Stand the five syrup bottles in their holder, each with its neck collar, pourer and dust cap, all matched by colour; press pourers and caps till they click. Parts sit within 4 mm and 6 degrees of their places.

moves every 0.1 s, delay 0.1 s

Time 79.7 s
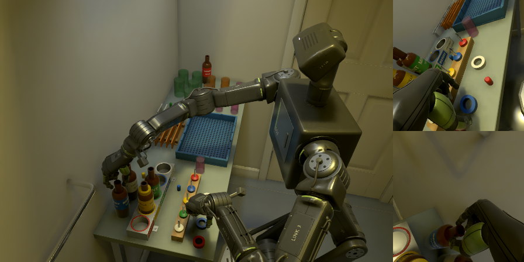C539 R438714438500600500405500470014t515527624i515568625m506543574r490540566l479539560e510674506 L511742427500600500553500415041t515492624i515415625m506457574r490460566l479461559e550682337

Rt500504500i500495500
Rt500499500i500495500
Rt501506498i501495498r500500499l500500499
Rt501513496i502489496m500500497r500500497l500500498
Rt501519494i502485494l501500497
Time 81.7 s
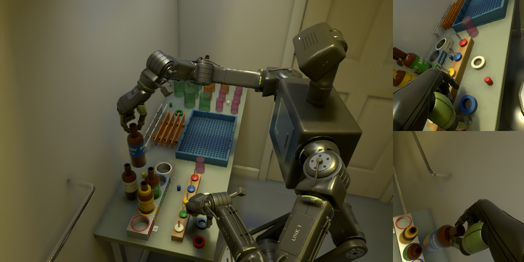C539 R457664456499600499411499455009t515531624i515563625m506545563r490543556l478541551e509654524 L511742427500600500553500415041t515492624i515415625m506457574r490460566l479461559e550682337

R527523533500490499500
R520535526500492499500
R512545516501495499500
R507548507
R504546502500499499500
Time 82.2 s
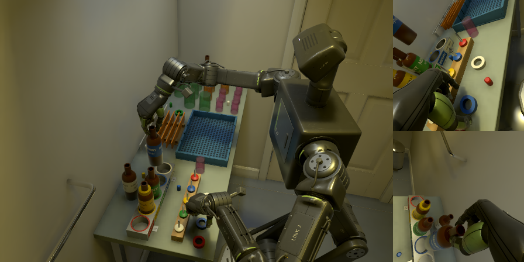C539 R468684470500600500418500442009t515530624i516563625m506545563r490543556l478541551e517670545 L511742427500600500553500415041t515492624i515415625m506457574r490460566l479461559e550683337

R502541500
R501533501e508521503
R501524501
R501512500
hold
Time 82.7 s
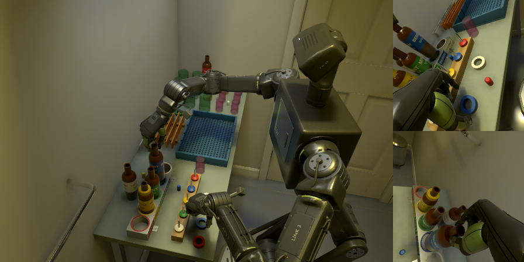C539 R468701470501600500419500442009t515530624i516563625m506545563r490543556l478541551e521679547 L510742427500600500553500415041t515492624i515415625m506457574r490460566l479461559e550683337

R501498500500500501500
hold
hold
R501503501
R501508502
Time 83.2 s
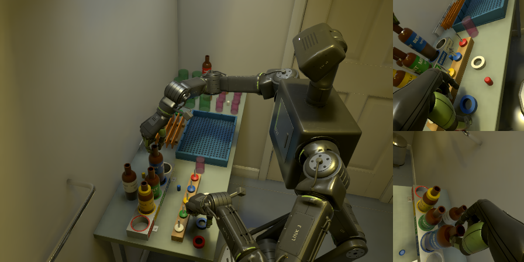C539 R468702470500600500419500442009t515530624i516563625m506545563r490543556l478541551e521680547 L511742427500600500553500415041t515492624i515415625m506457574r490460566l479461559e550683337

R501509501
R501507501
hold
hold
R501498500
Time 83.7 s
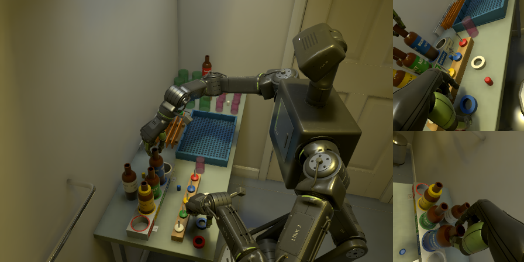C539 R468705470500600500419500442009t515530624i516563625m506545563r490543556l478541551e522681548 L511742427500600500553500415041t515492624i515415625m506457574r490460566l479461559e550683337

hold
R501499500
R502503500
R502508499
R502512499
R502514499
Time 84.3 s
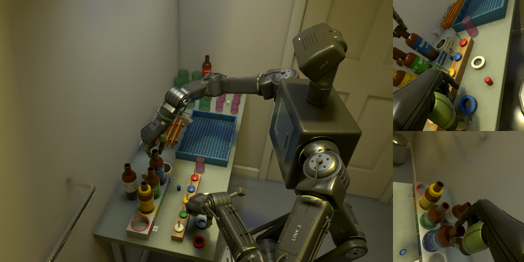C539 R468708470500600500419500442009t515530624i516563625m506545563r490543556l478541551e523683548 L511742427500600500553500415041t515492624i515415625m506457574r490460566l479461559e550683337

R502512500
R502508500
R502503500
hold
hold
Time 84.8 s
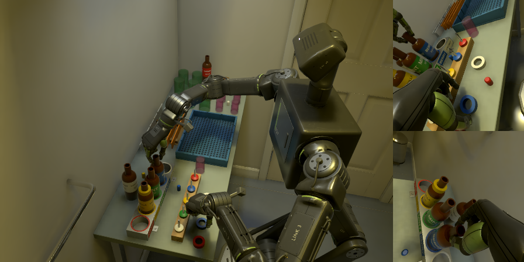C539 R469713469500600500419500442009t515530624i516563625m506545563r490543556l478541551e524685548 L511742427500600500553500415041t515492624i515415625m506457574r490460566l479461559e550683337

hold
Rt501509498i501492498
R501499500t500501500i500500501
Rt500498500i500502500
R501497500t500496500i500504500
R501488501t500490499i500510499m500500502r500499502l500499502
R500478500t500488500i500511500m500497504r500496503l501497503
R494474498500501500500t500492500m500498508r500499505l500498505
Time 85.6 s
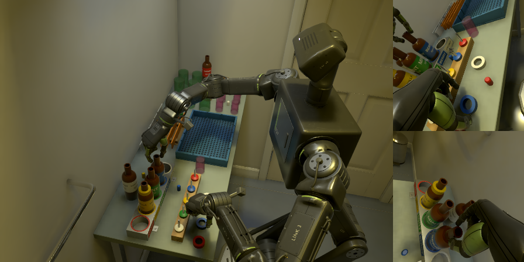C539 R468709469500600500419500442023t515520624i515573625m506544565r490542558l478540553e523683548 L510742427500600500553500415041t515492624i515415625m506457574r490460566l479461559e550683337

R486475494500503500500t500497500m500499507r500499503
R473483489500506500500m500501506r500501505l500500502
R461491484500509500500m500501504l501500502
R460499482500511500500e484495462
R464505483500512501500r500500502l501500502
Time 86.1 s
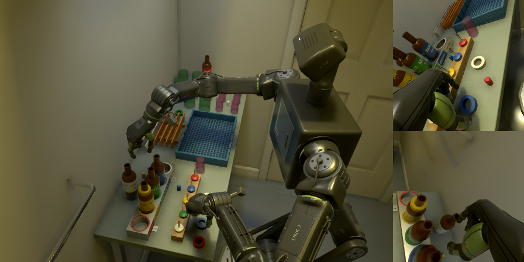C539 R454701464501600500413500451027t515517624i516576626m506543573r490541564l479539557e516677538 L510742427500600499553500415041t515492624i515415625m506457574r490460566l479461559e550683337

R474507487500510501500l500500502
R485506492501506501500r500499501
R494503497500503501500r500499501
hold
hold
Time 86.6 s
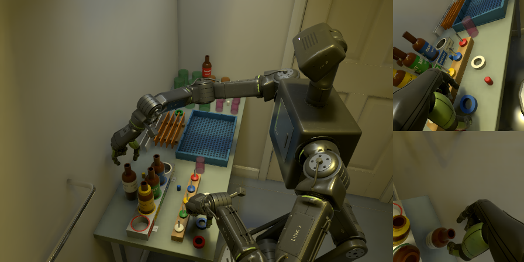C539 R444704458500600500407500463028t515517624i516576626m506543574r490540566l478539559e512676526 L511742427500600500553500415041t515492624i515415625m506457574r490460566l479461559e550682337

hold
R501505501t500505500i499495500
R501511501500500501500
R500516501i500494500
R500518501t500504500i500494500
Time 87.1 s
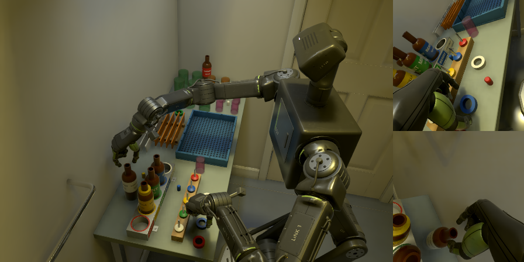C539 R443709458499600500407499463021t515522624i515572626m506543574r490540566l478539559e513678526 L511742427500600500553500415041t515492624i515415625m506457574r490460566l479461559e550682337

R501515501i500494500
R502510501t500503500i500494500
R502505501t500504500i500494500
Rt500504500i500494500
Rt500504500i500498499
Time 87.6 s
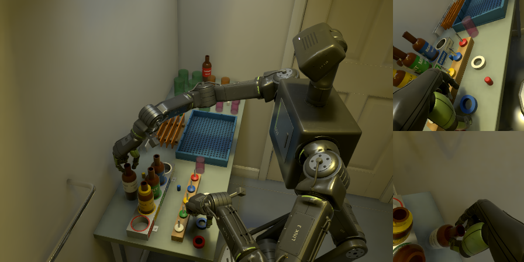C539 R443714458499600500407499463013t515526624i515564626m506543574r490540566l478539559e513681526 L511742427500600500553500415041t515492624i515415625m506457574r490460566l479461559e550682337

Rt500504500
Rt500505499i501492498
Rt501510497i502485496m500500497r500500497l501501498
Rt501515495i503480493
Rt502517495i503482494m500500497r500500497l501500497
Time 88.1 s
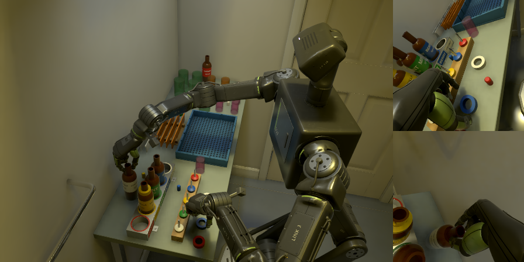C539 R443714458499600500407499463010t515528624i515561625m506544572r490540564l479539558e513681526 L511742427500600500553500415041t515492624i515415625m506457574r490460566l479461559e550682337

R501496501m500500497r500500497l500500498
R501486501m500500497r500500497l500500498
R501473501m500500497r500500497l500500498
R503460504
R505452509t502518495m500500497r500501497l500501498e496481503
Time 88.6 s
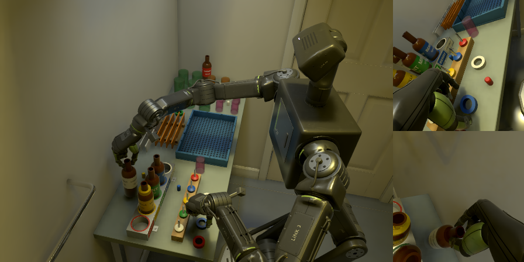C539 R443707459499600500407499463010t515527624i516560625m506544568r490540560l479540555e513678526 L510742427500600500553500415041t515492624i515415625m506457574r490460566l479461559e550682337

R507449513
R508451516500499500500m500500497l500501498
R510453521m500500497r499501498l500501498
R513455525500499500500
R518460528500498499500
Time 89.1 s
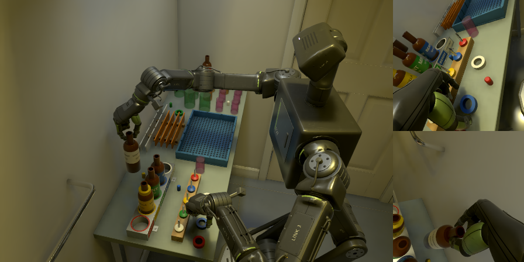C539 R448678469499600500408499461010t515528624i516560625m507544563r490542556l478541551e512664534 L510742427500600500553500415041t515492624i515415625m506457574r490460566l479461559e550682337

R522466530500497499500m500501499r500502499
R529477531500497500500e511497528
R535490530500497500500e514508529
R536509524500497499500e517514530
R532526517500497499500e519520528
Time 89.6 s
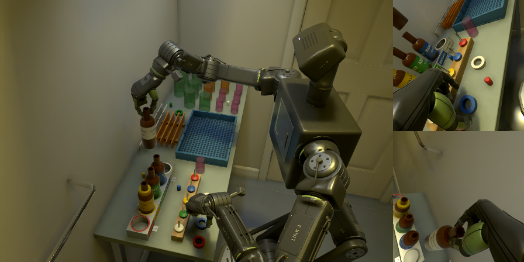C539 R464670484498600500410499456010t515528624i516560625m507545563r490543556l478541551e519664550 L511742427500600500553500415041t515492624i515415625m506457574r490460566l479461559e550682337

R524541509
R515546504500499499500
R507547501
R503543500
R502533500
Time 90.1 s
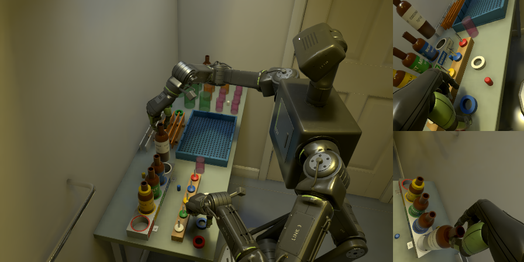C539 R472693487500600500411500454010t515528624i516560625m507545563r490543556l478541551e527675558 L511742427500600500553500415041t515492624i515415625m506457574r490460566l479461559e550683337

R501522500
R501509500
R501501500
hold
hold
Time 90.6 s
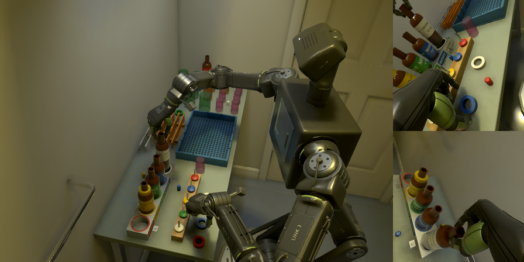C539 R472701487500600500411500454010t515528624i516560625m507545563r490543556l478541551e530680559 L511742427500600500553500415041t515492624i515415625m506457574r490460566l479461559e550683337

hold
hold
R501498499
hold
hold
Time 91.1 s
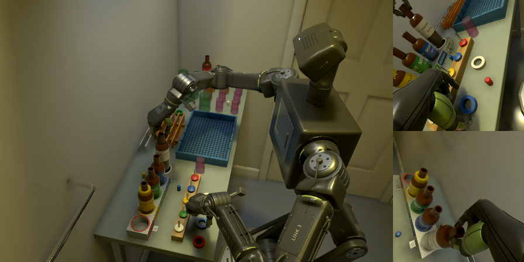C539 R472701487500600500411500454010t515528624i516560625m507545563r490543556l478541551e530680559 L511742427500600500553500415041t515492624i515415625m506457574r490460566l479461559e550683337

hold
R502500500
R502501500
R502502500
R502503500
R502503499
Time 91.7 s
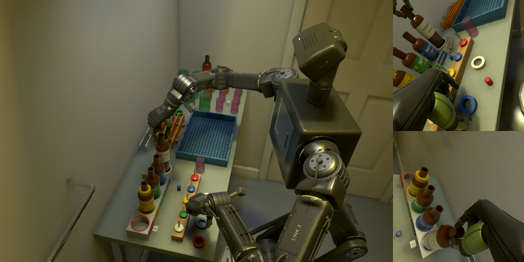C539 R472702486500600500411500454010t515528624i516560625m507545563r490543556l478541551e530681559 L511742427500600500553500415041t515492624i515415625m506457574r490460566l479461559e550683337

R501503499
R501504500
R501505500
hold
hold
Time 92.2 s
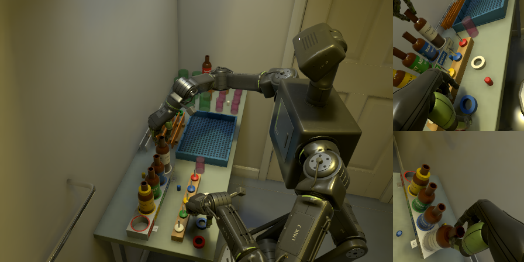C539 R472706486500600500411500454010t515528624i516560625m507545563r490543556l478541551e531682559 L511742427500600500553500415041t515492624i515415625m506457574r490460566l479461559e550683337

hold
R502504500
R502509500
R501513500t503518495i503484495
R501514500
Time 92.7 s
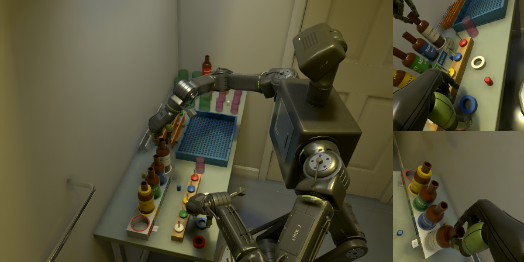C539 R472709486500600500411500454010t515528624i516561626m507545563r490543556l478541551e532684560 L511742427500600500553500415041t515492624i515415625m506457574r490460566l479461559e550683337

R502511500
R502508500
R501503500
hold
hold
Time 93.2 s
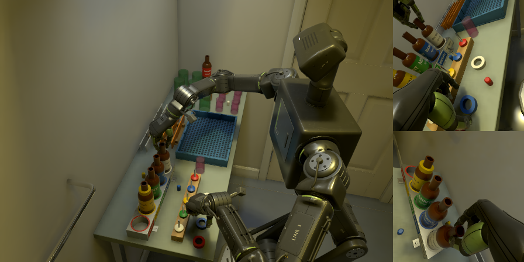C539 R472713486500600500411500455010t516528624i516561626m507545563r490543556l478541551e533685560 L511742427500600500553500415041t515492624i515415625m506457574r490460566l479461559e550683337

Rt501513496i501487495 L501504499501500500500t500495500i500505500
R501499500t500504499i500496499 L501508499
Rt500499500i500501500 L502512499t500495500i500505500
Rt500497500i500504500 L502513500t500496500i500505500
Rt500496500i500505500 L501511500500500501500t500497500i500505500
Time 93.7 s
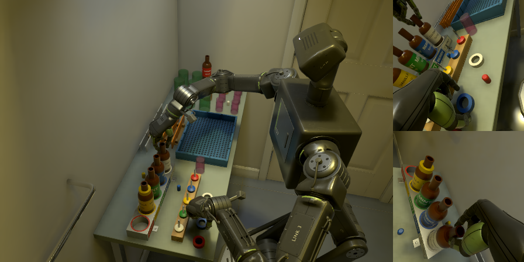C539 R472713486500600500411500454012t516526624i516562626m507545563r490543556l478541551e533685560 L511747427500600500553500415033t515487624i515421625m506457574r490460566l479461559e551684337

Rt500492500i500511500m500499505r500498504l500499502 L501507500t500497500i500505500
Rt500494500i500508500m500499504r500499503l501498505 L501503500t500496500i500505500
Rt499499500m500499508r500498507l500499504 Lt500496500i500505500
Ri499500500m500499507r500499504 L501499500t500496500i500505500
Rm500500506r500500504l500500502 Lt500496500i500505500
